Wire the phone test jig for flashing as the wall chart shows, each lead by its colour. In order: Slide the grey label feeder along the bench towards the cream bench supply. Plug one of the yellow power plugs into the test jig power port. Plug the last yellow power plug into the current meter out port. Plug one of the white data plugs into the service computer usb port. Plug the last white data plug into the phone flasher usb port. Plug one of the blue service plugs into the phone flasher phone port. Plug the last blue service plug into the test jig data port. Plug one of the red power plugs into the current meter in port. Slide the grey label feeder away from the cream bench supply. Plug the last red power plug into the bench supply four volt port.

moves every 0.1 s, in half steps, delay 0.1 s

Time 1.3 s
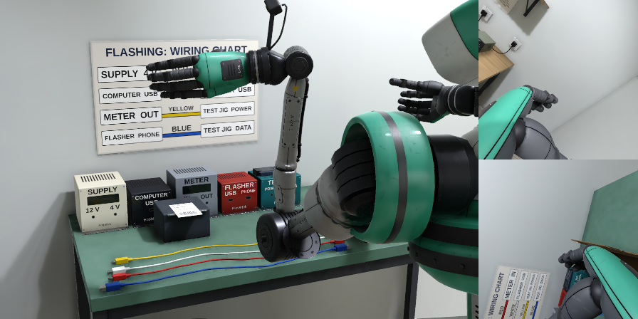C514 R589536556415489552545538581096t515488623i521606624m504606625r487607622l472604602e700540512 L471519503422509562562494579096t515512623i521394624m504394625r487393622l472396602e522599496

hold
Lt500501499i500498499
Lt500508497i500491496m500495498r500498499
Lt499515492i500484491m500490494r500492495l499495497
Lt501520487i500478485m500481487r500485490l499489492
Lt502517486m500481486r500483488l498482484
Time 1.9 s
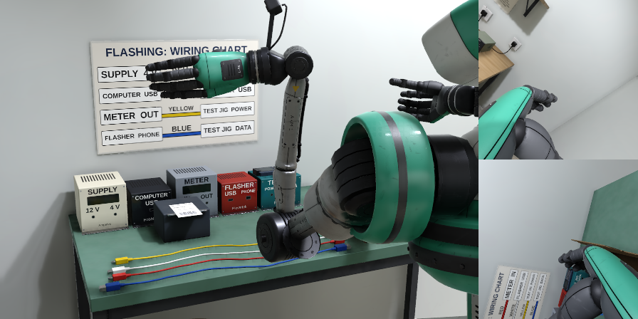C514 R589536556415489552545538581096t515488623i521606624m504606625r487607622l472604602e700540512 L471519503422509562562494579096t515519620i521389622m504389623r487391620l472395602e522599496

Lt500510491i500490490l499487487
Lt499506494i500495494m500493494r500492494
Lr500494495l499496495
Lm500499499l499497496
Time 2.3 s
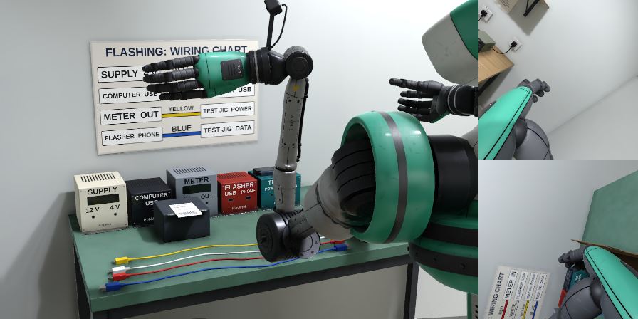C514 R589536556415489552545538581096t515488623i521606624m504606625r487607622l472604602e700540512 L471519503422509562562494579096t515536607i521371608m504371609r487374608l471379589e522599496

B502499502
Ll499497496 B507495506
B513491511
B519487516
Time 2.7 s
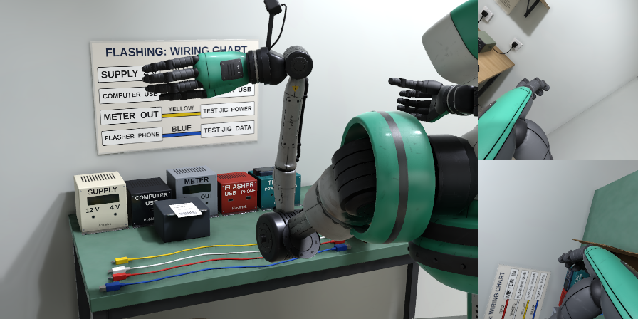C514 R588536556415489551544538581096t515488623i521606624m504606625r487607622l472604602e700540514 L470519503422509561561493579096t515536606i521370607m504369608r487369605l470378588e522599497

B526483521
B531480526
B534478529
B537477531
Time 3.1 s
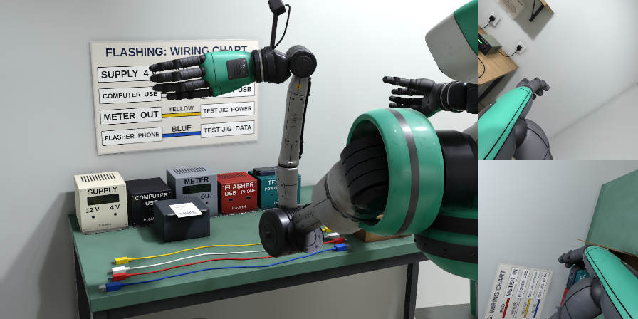C514 R587536567412489546539538584096t515488623i521606624m504606625r487607622l472604602e700540532 L472519506418509556556494583096t515536606i521370607m504369608r487369605l470377586e524599503

B538476532
B538475532
R500500500 L500500500 B538476531
B536478529
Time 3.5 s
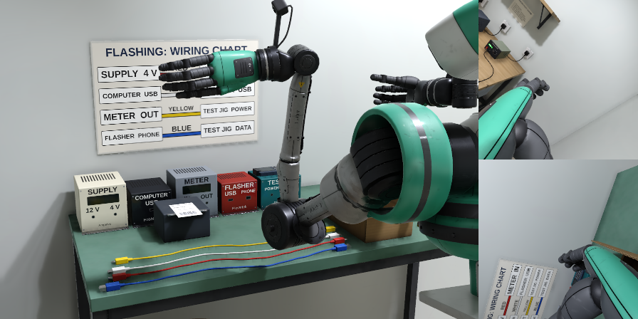C514 R582536583408489537531538587096t515488623i521606624m504606625r487607622l472604602e698540558 L474519511413509548548494588096t515536606i521370607m504369608r487369605l470377586e526599512

B531480526
B526482523
B521486518
B516490513
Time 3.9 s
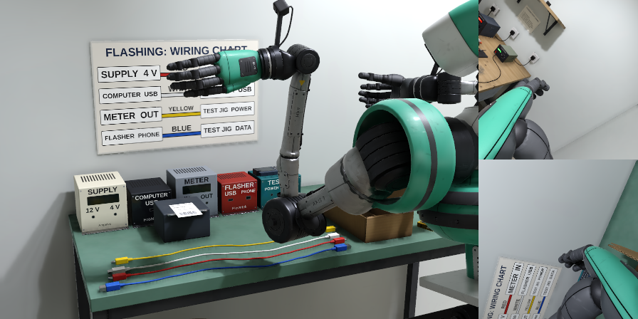C514 R577537596405489530524539589096t515488623i521606624m504606625r487607622l472604602e695540580 L475519516409510541540494591096t515536606i521370607m504370608r487369605l470377586e527599521

B509494507
hold
hold
hold
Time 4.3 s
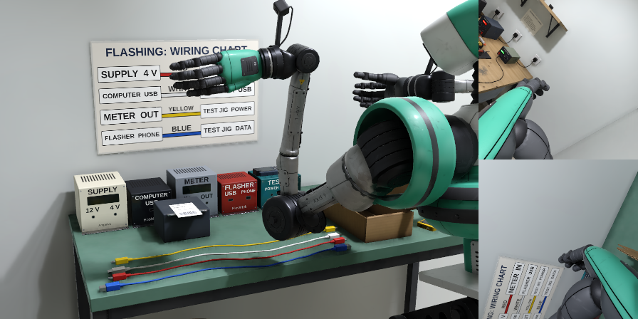C514 R575537600404489527522539590096t515488623i521606624m504606625r487607622l472604602e694540587 L476519517408510539538494592096t515536606i521370607m504370608r487369605l470377586e527599523

hold
hold
hold
hold
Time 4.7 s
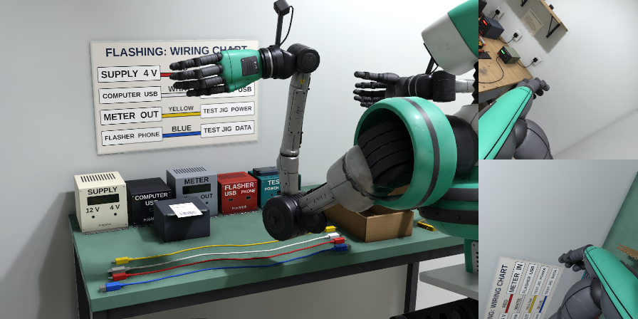C514 R575536599404489528522538590096t515488623i521606624m504606625r487607622l472604602e694540587 L476519517408509539538494592096t515536606i521370607m504370608r487369605l470377586e527599523

hold
hold
L500498503
L497496507497502502500
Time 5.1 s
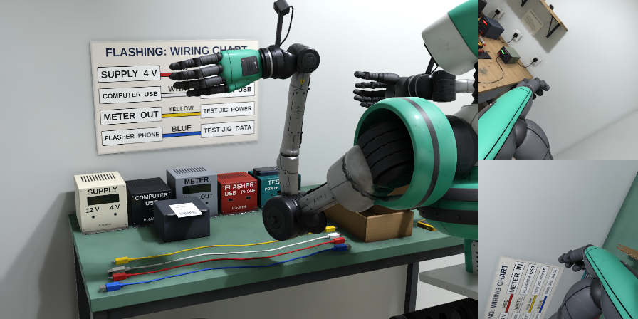C514 R575536599404489527522538590096t515488623i521606624m504606625r487607622l472604602e694540587 L476519517408509539538494592096t515536606i521370607m504370608r487369605l470377586e527599523

L495494513495506503500e494504492
L493494517493508505500e492504489
L490492524492510506500e491504487
L489490530491512509500e487504485
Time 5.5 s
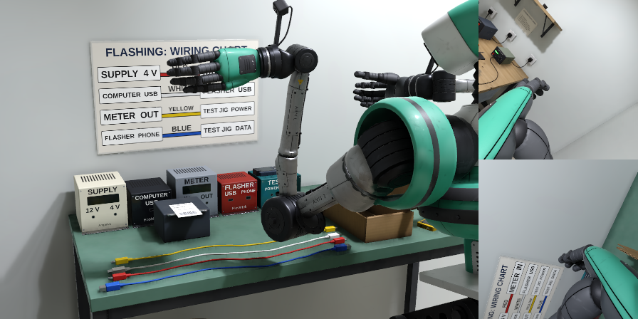C514 R575536599404489527522538590096t515488623i521606624m504606625r487607622l472604602e694540587 L475518519409509542542498591096t515536606i521370607m504370608r487369605l470377586e526599522

L489488537490514510500e485504481
L488490545487516509500e485504479
L485490549485518510500e483504475
L486492554484522511500e481506472
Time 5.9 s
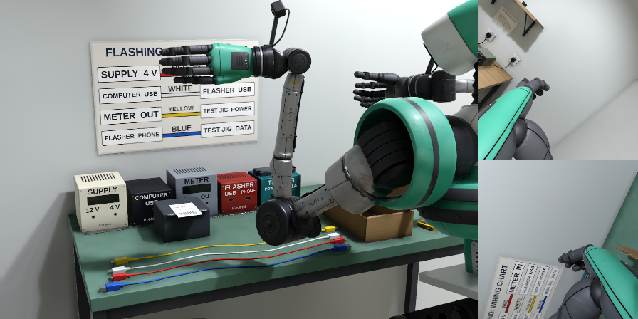C514 R575536599404489527522538590096t515488623i521606624m504606625r487607622l472604602e694540587 L472516528414507550550508586096t515536606i521370607m504370608r487369605l470377586e523600518

L487498562482524510500e478504469
L489502568482526510500e478504464
L490506573481530508500e478502462
L491514575480532507500e477502460
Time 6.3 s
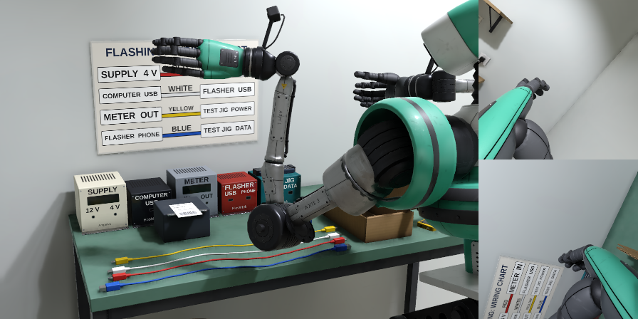C514 R575536599404489527522538590096t515488623i521606624m504606625r487607622l472604602e694540587 L469515542423508563563523574096t515536606i521370607m504370608r487369605l470377586e518601512

L493522578479534505500e475500457
L496530581478536503500e474498455
L498538582480538502500e473494451
L504546580478540500500e473492448
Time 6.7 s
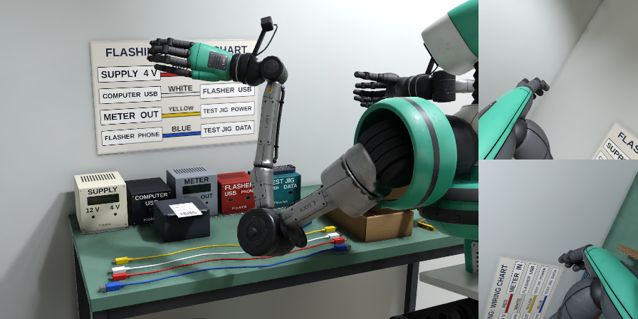C514 R575536599404489527522538590096t515488623i521606624m504606625r487607622l472604602e694540587 L468520560440517578578536551096t515536606i521370607m504370608r487369605l470377586e513600503

L510554581476542497500e472486446
L517562581472546498500e471480445
L526574582463548506500e468472440
L538586586451554524500e465460436
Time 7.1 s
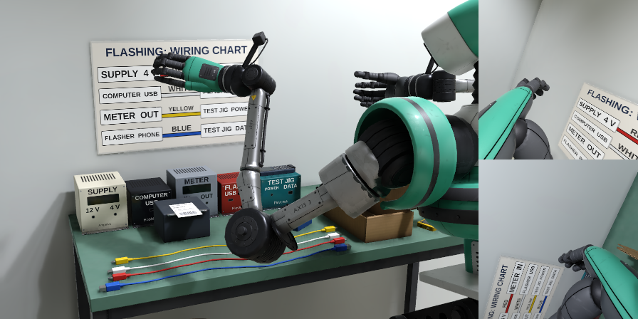C514 R575536599404489527522538590096t515488623i521606624m504606625r487607622l472604602e694540587 L471533579467534588589542517096t515536606i521370607m504370608r487369605l470377586e507597491

L544590581441554548500e464452442
L541580566442548570500e471452455
L534570549448540583500e477456467
L526562538454536588500e482460474
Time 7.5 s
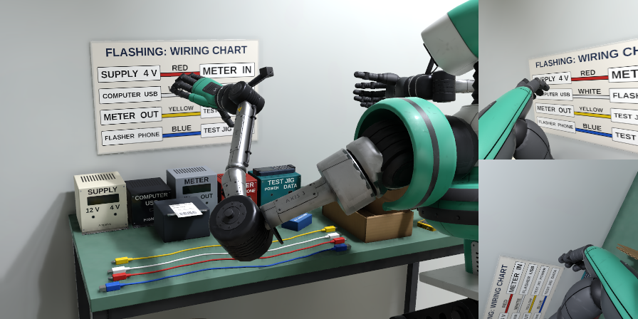C514 R575536599404489528522538590096t515488623i521606624m504606625r487607622l472604602e694541587 L480552596482562577568564464096t515536606i521370607m504370608r487369605l470377586e500588480

L521562530456534591500e484464477
L513560522460532596500e488464479
L509562516462534600500e490464478
L507562510463534601500
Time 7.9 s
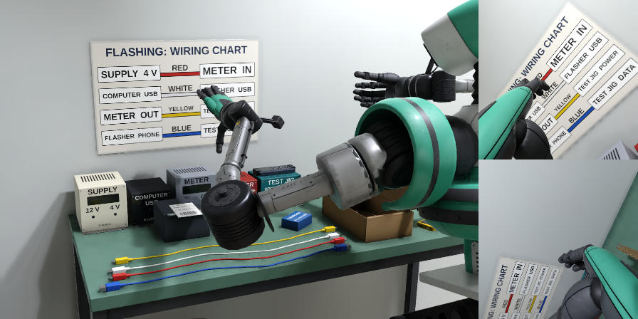C514 R575536599404489528522538590096t515488623i521606624m504606625r487607622l472604602e694540587 L483566602455564562505571430096t515536606i521370607m504370608r487369605l470377586e496580475

L503564505467536603500
L500560500475542608500
L501550494484548604500
L507528493495552584500
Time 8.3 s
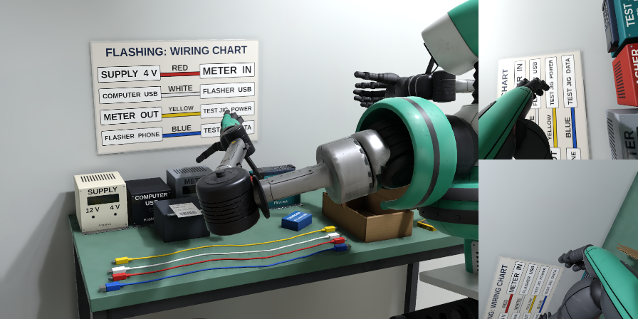C514 R575536599404489528522538590096t515488623i521606624m504606625r487607622l472604602e694540587 L483579604433533566441530425096t515536606i521370607m504370608r487369605l470377586e494572470

L516506491502552559500
L522494487505552535500
L526490482503552518500e498484494
L530490477494552509500e499492498
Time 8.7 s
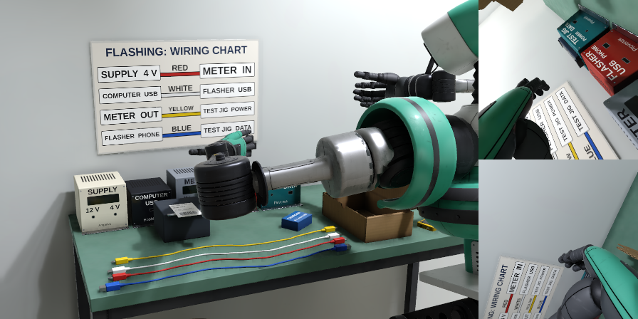C514 R575536599404489527522538590096t515488623i521606624m504606625r487607622l472604602e694540587 L487581603454504589411495454096t515536606i521370607m504370608r487369605l470377586e493565466

L533500467483552507500e500496503
L535508456476552512500
L537522448468552525500
L532528444469550543500
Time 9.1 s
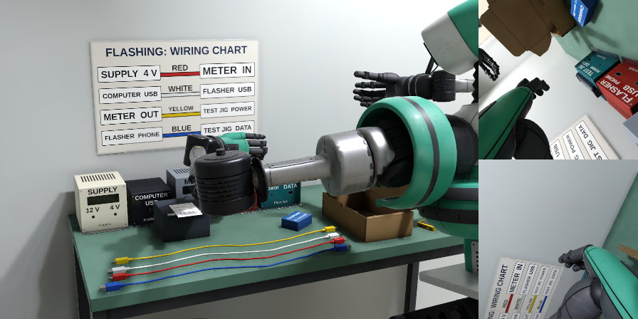C514 R575536599404489527522538590096t515488623i521606624m504606625r487607622l472604602e694540587 L495581596490511599401485492096t515536606i521370607m504370608r487369605l470377586e493563466

L524530447474548560500
L517524454480546570500
L508516463489544576500
L499506471496544578500
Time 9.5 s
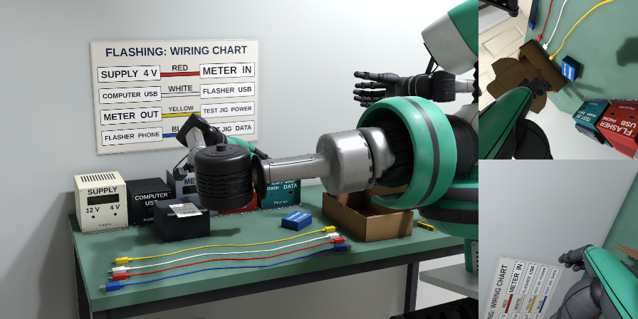C514 R575536599404489528522538590096t515488623i521606624m504606625r487607622l472604602e694540587 L502588584516532593420449531096t515536606i521370607m504370608r487369605l470377586e493561467

L491496480500544580500
L484488484502542579500
L478478489502538577500
L473470492501534575500
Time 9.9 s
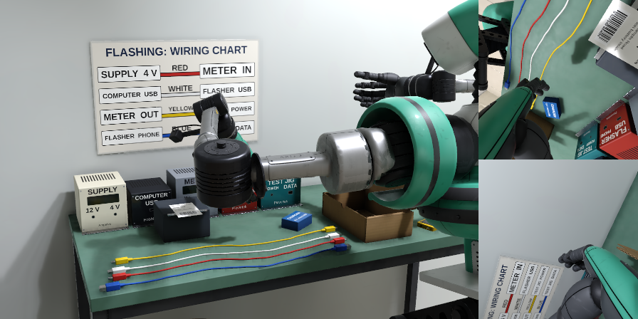C514 R575536599404489528522538590096t515488623i521606624m504606625r487607622l472604602e694540587 L500589578523545586475417550096t515536606i521370607m504370608r487369605l470377586e493559468

L470466492499530572500
L465462492498528570500
L464462494495524567500
L464464491494520561500
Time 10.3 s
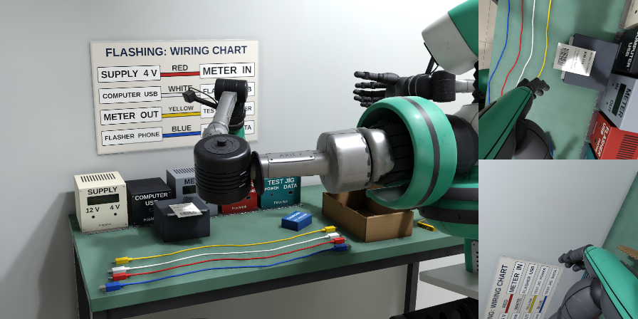C514 R575536599404489528522538590096t515488623i521606624m504606625r487607622l472604602e694540587 L493583576517556581533419549096t515536606i521370607m504370608r487369605l470377586e492558470

L463468489491520557500
L462474487487520555500
L461484486481518550500
L461496483478516545500
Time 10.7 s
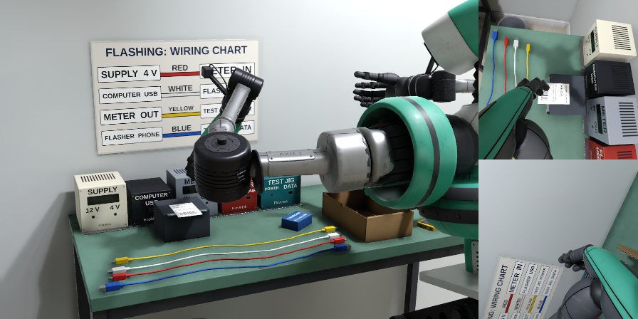C514 R575536599404489527522538590096t515488623i521606624m504606625r487607622l472604602e694540587 L484577573502567574571446546096t515536606i521370607m504370608r487369605l470377586e492557470

L463510482475516537500
L466518480473514531500
L469522480474512526500e500492493
L473524479477510519500
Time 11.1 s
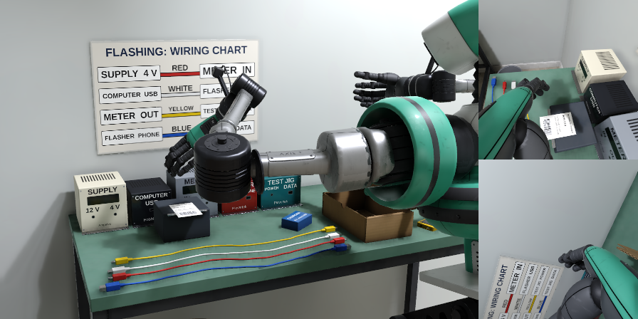C514 R575536599404489527522538590096t515488623i521606624m504606625r487607622l472604602e694540587 L475579568490579561587478543096t515536606i521370607m504370608r487369605l470377586e492557469

L477522482480508514500
L481520484482508510500
L485516489486506508500
L489512491489504505500
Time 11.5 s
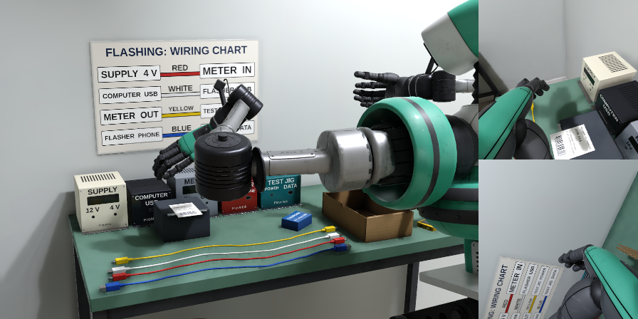C514 R575536599404489528522538590096t515488623i521606624m504606625r487607622l472604602e694540587 L470584564485586549592495539096t515536606i521370607m504370608r487369605l470377586e493556467

L494508495493502505500
L498502497497500502500
L499500498498500501500
hold
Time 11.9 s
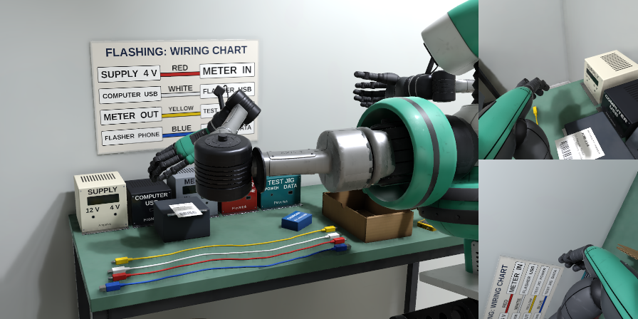C514 R575536599404489528522538590096t515488623i521606624m504606625r487607622l472604602e694540587 L468586562483588544593500537096t515536606i521370607m504370608r487369605l470377586e493557467

hold
hold
L497510509496500498500t500499500m500501500r500503503l500499500
L493522522491500497500t500493505i500504503m500503501
L486540539485500493500t500498502i500502502m500502502r500502502
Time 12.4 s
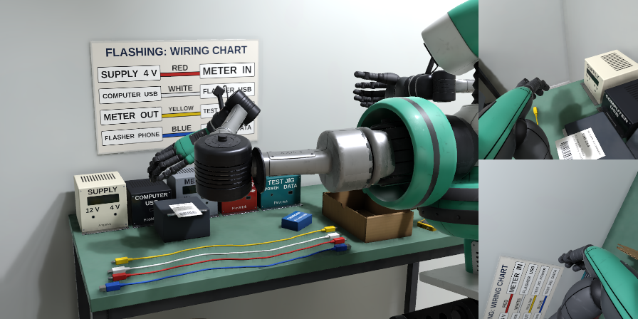C514 R575536599404489527522538590096t515488623i521606624m504606625r487607622l472604602e694540587 L468587563483589543593500537096t515536606i521370607m504370608r487370605l470377586e493557468

L481554553480500492500t500494504i500504502m500502501e498522574
L480556555478500493500t500485509i500509505m500505502
L483548549481500494500t500499500i500501500m500501500
L488536535487500495500t500494504i500503503m500502502
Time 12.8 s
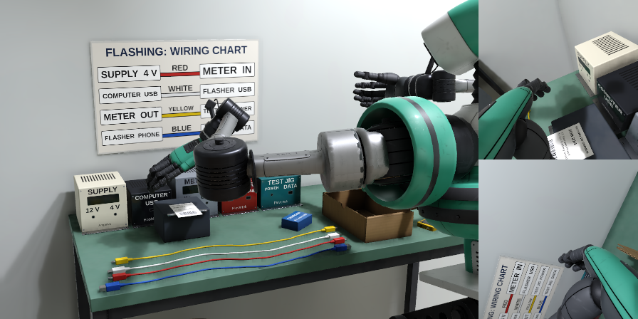C514 R575536599404489528522538590096t515488623i521606624m504606625r487607622l472604602e694540587 L464597573488595530593500537096t515529612i521376610m504373610r487372607l470377586e492562483

L493522522491500497500t500509494i500495498m500498500l500500501
L497510509
hold
Lm500499500
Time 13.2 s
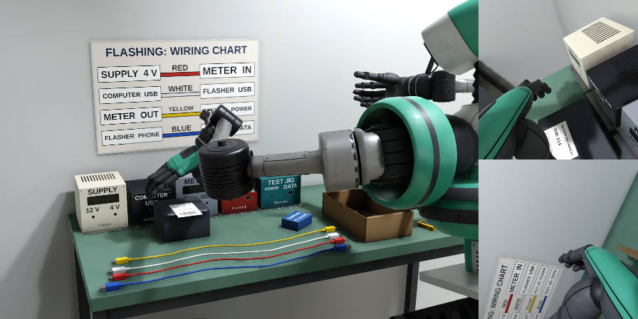C514 R575536599404489528522538590096t515488623i521606624m504606625r487607622l472604602e694540587 L462603578491597522593500537096t515530611i521374610m504373611r487372607l470377586e493564492

hold
L501502502t500500501i500503502m500502502r500503503l501502502
L502516506t500498503i500505504m500505504r500506504l501504504
L504532509t500497503i500505504m500505504r500506504
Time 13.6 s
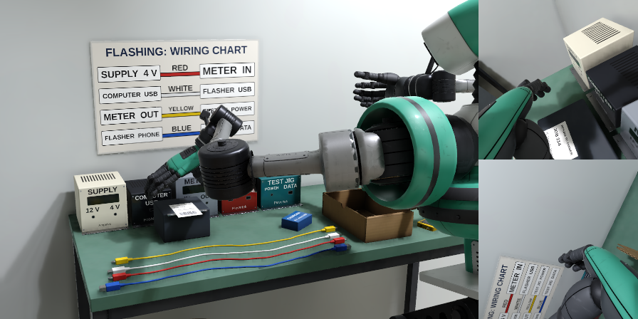C514 R575536599404489527522538590096t515488623i521606624m504606625r487607622l472604602e694540587 L462604578491597522593500537096t515533609i521374610m504373611r487372608l470378587e494564492

L503542508t500496503m500504503l501502503
L501542504
L501534502t500497502i500501501m500501501
L502524499t500496502i500504502m500502501
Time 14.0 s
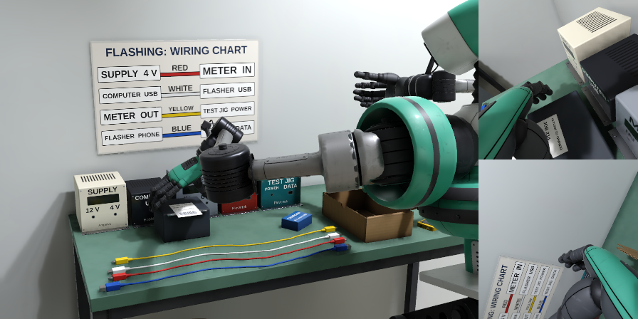C514 R575536599404489528522538590096t515488623i521606624m504606625r487607622l472604602e694540587 L463612580491597522593500537096t515529613i521379614m504378615r487378611l471381591e494567493

L502512499t500501499i500500501m500500501
Lt500498501i500502501m500501500r500502502l500502501
Lm500501500r500506505l500504504
Lt500497502i500503501
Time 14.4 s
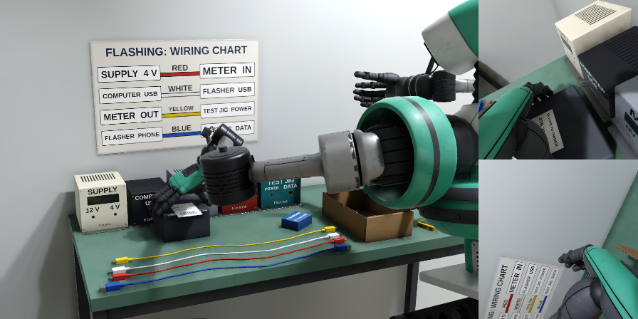C514 R575536599404489528522538590096t515488623i521606624m504606625r487607622l472604602e694540587 L463615580491597522593500537096t515528613i521380615m504379616r487379612l472384593e494568493

Ll500501500
L500502500l500501500
Lm500501501
Lt499497501i500502501m500502501r500502501l499500500
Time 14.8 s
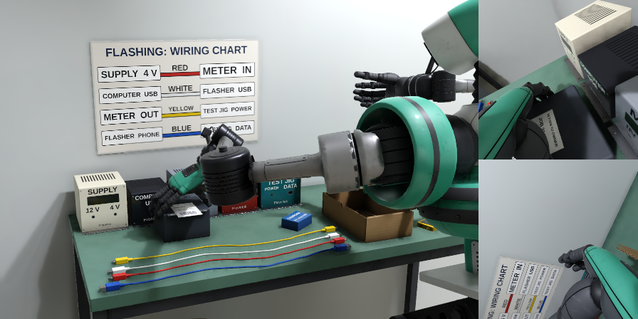C514 R575536599404489528522538590096t515488623i521606624m504606625r487607622l472604602e694540587 L463615580491597522593500537096t516525615i521383616m504380616r488384616l472386594e494568493

Lt500497502i500502502m500502502l499498499
Lt500497502i500503502m500502502r500503502
Lt500496502i500503502m500503502r500501501
L499498498t500495502i500504502m500503502r500502501
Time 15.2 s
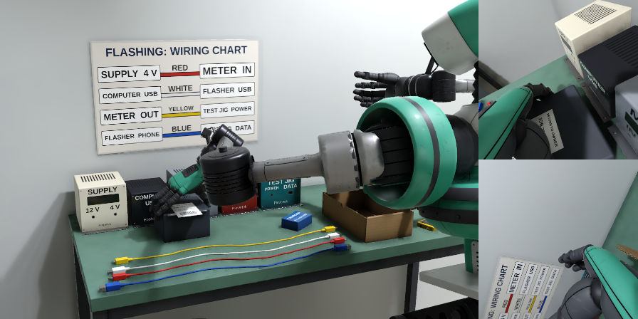C514 R575536599404489527522538590096t515488623i521606624m504606625r487607622l472604602e694540587 L463615580491597522593500537096t515523617i521384618m504383618r488385617l471384593e494568493

L489498495t500494503i500504503m500503502r500503501
L477498492t500493503i500505503m500503502r500504501
L453498482t500490504i500505502m500503501r500502501
L428498470t501489504
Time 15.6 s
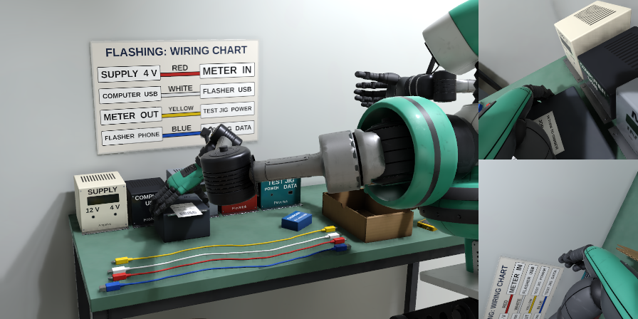C514 R576536599405489528522538590096t515488623i521606624m504606625r487607622l472604602e694540587 L461615579491597522593500536096t515523617i520387620m504386621r488388618l471384593e494568493

L412500464t500488504i500505501m500502500l500501501
L407500460t499487505i500505502r500501501
L408498459t499486504i500505502r500502501
L407498458t499485505i500505502m500501501
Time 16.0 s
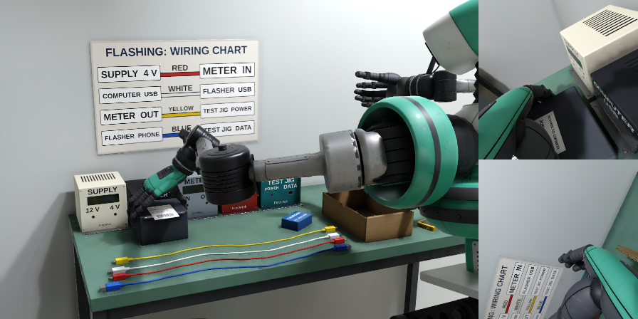C514 R576536599404489528522538590096t515488623i521606624m504606625r487607622l472604602e694540587 L446615574492597522593500536096t517523617i521389620m504389621r488388619l471385594e493566489

L407500458t499483505i500506502r500503501l500501501
L407500458t499482505m500502500
L411500457i500507502m500502500
L419500461t499480506i499508503r500502501l500501501
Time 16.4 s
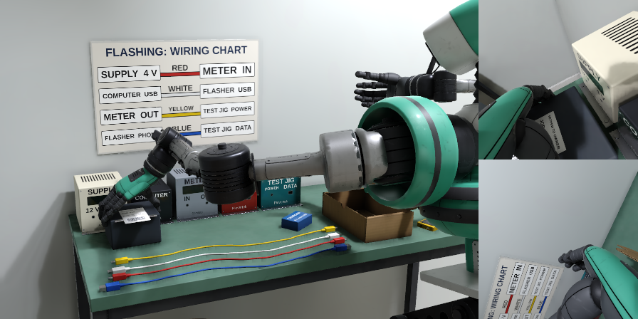C514 R576536599404489528522539590096t515488623i521606624m504606625r487607622l472604602e694540587 L430615568492597522593500536096t517522618i521390620m504390621r488390619l472385595e493566488

L441500471m500503501r500503501
L461500479t499482505i499510503r500504501
L477500484l500501501
L481500487i500509503r500503501
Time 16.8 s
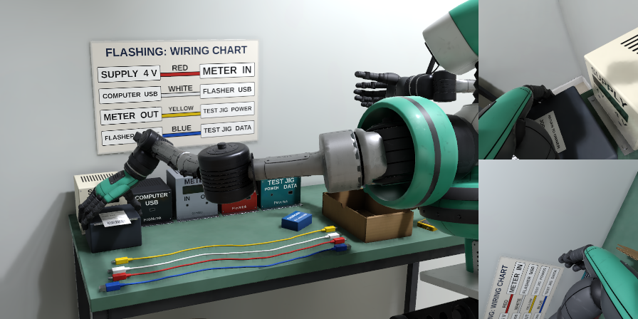C514 R576536599404489528522538590096t515488623i521606624m504606625r487607622l472604602e694540587 L421615564491597522593500536096t517521618i521389620m504389621r488390619l472386595e493565489

L485500489502498499500
hold
Lt500485505i500507503m500502501r500502501
L491500491t499496502i500503501m500501500r500501500
L493500493t500501500i500500499m500500499r500500499l500499500
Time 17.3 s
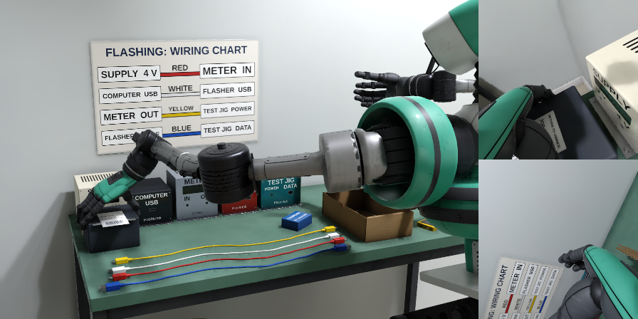C514 R576536599404489527522538590096t515488623i521606624m504606625r487607622l472604602e694540587 L421615564491597522593501536096t518521618i521388620m504389621r488389619l472387596e493565488

L493498493t499501499i500499499m500499499r500499499l500498499
L495494493t499501499i500498498m500498498r500497499l500497498
L497476495t502501499i500497498m500497498r500497498l500497497
L497458495t500504497i500493496m500493496r500492495l499495495
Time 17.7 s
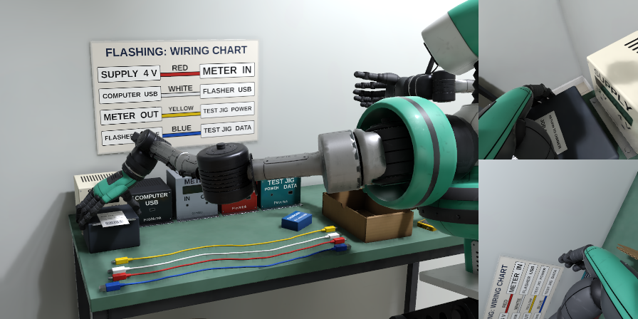C514 R575536599404489527522538590096t515488623i521606624m504606625r487607622l472604602e694540587 L420614563491597522593500536096t518524617i521387619m504388620r488387618l472385594e493565488

L498452497t498505495m500492496r500491494l499496496
L499456498t495503497i500495497m500493497
L500472500t497501499i500497498
Lm500498499
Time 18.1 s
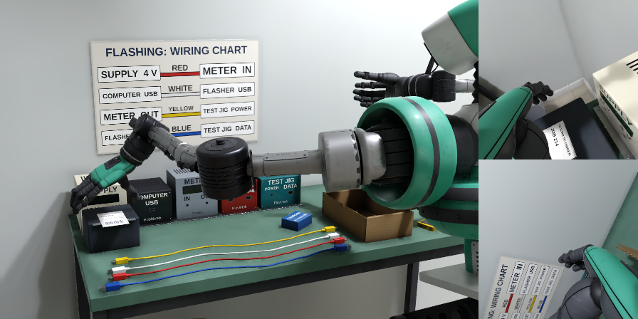C514 R575536599404489527522538590096t515488623i521606624m504606625r487607622l472604602e694540587 L420605563491597523593500537096t514528614i521380615m504379616r488378612l472384593e493563488

hold
Lr500499500
hold
Lt500499501i499502502m500507502r500501500
Lt500494505i496507506m500537502r500524506l500506504
Lt501489507i495512508m501567483r500563495l503538514
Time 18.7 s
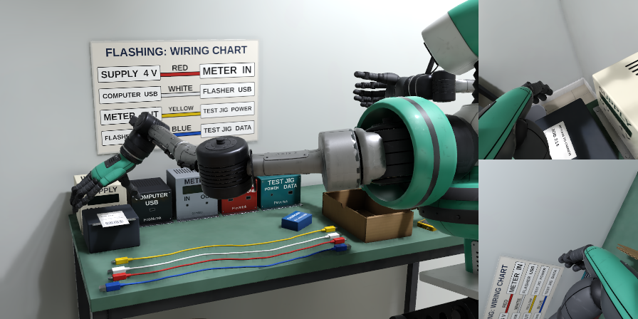C514 R575536599404489528522538590096t515488623i521606624m504606625r487607622l472604602e694540587 L420604563491597523593500537096t515528614i521379615m504382616r488378612l472384593e493562488

Lt499486508i495514508m502565463r502575469l506570496
Lt501489505m502540460r503554452l507568464
Lr502521462l505537455
Lt500498501r501504481l502508471
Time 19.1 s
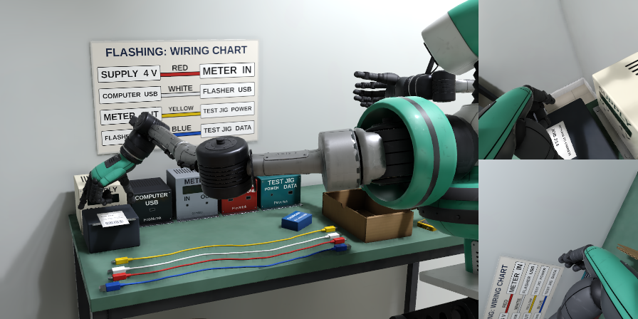C514 R575536599404489528522538590096t515488623i521606624m504606625r487607622l472604602e694540587 L420605563491597523593500537074t515513623i515393623m506455580r490458578l479460579e493563488

Lm500501496
Lr500501497
L509500503500504500500t500488502i500505502l500500497
L526502509503512500500i500510502
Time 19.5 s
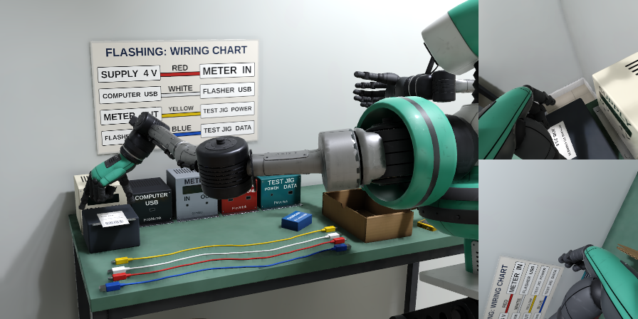C514 R575536599404489528522538590096t515488623i521606624m504606625r487607622l472604602e694540587 L420605563491597523593500536072t515512623i515395624m506456574r490460567l479461562e493562488

L549504517504522502500t500489501i500511501
L573508527506532501500t500492498i500512497
L591510532507538500500t500491492i500510492
L598510532507540500500t500489486i500512485
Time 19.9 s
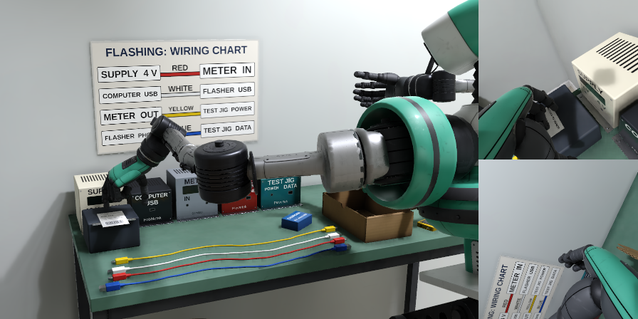C514 R575536599404489527522538590096t515488623i521606624m504606625r487607622l472604602e694540587 L433606568495596527598500518049t515497624i515410624m506456574r490460566l479461560e492562481

L599510531507540500500t501489484i501511485
L599510531506540498500t501490489i501511490
L599510526506538498500t501488494i501510496
L601510522506538498500t501490498i501510500
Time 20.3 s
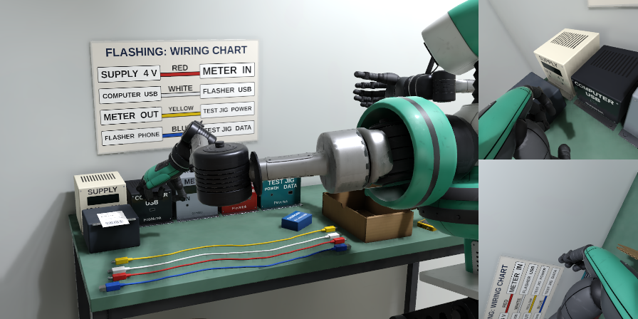C514 R575536599404489527522538590096t515488623i521606624m504606625r487607622l472604602e694540587 L455608575503595532599500488027t516483608i516425608m506456574r490460566l479461560e492561472

L604510520505536497500t501490499i501505500
L603508518505536497500i501505500
L602508517505536497500t499503500i500503499r500500499
L603508511505534497500t499507500i500502500r500499500
